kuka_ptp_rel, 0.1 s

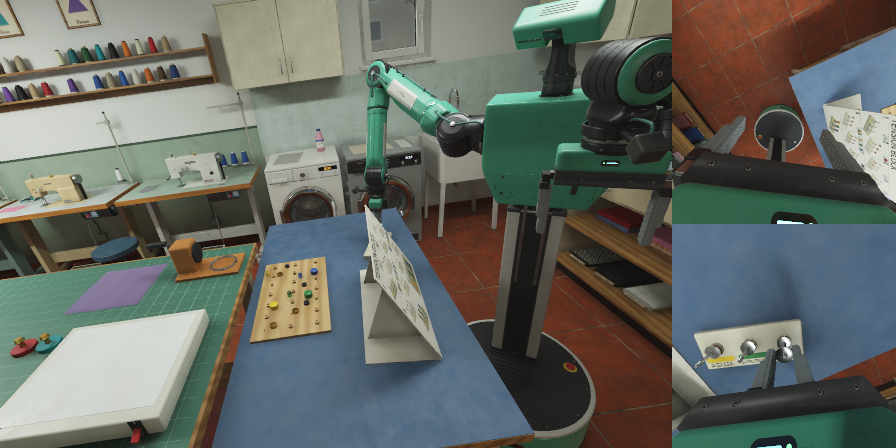R joints 42 132 -116 133 -116 24 -95, 37 -556 900, 0 0 -100, -97 -25 0, 24. L joints 112 20 -93 83 -70 97 -117, 610 50 1253, 0 0 -100, 0 -100 0, 110. Torso joints 710. Base. Camera 1142 -34 1511, -75 -50 -44, -50 86 -12

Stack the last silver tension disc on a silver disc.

R: PTP_REL {A1 1.49, A2 -0.98, A3 -1.37, A4 -0.64, A5 -1.66, A6 0.40, A7 1.32}
R: GRIP(0.5)
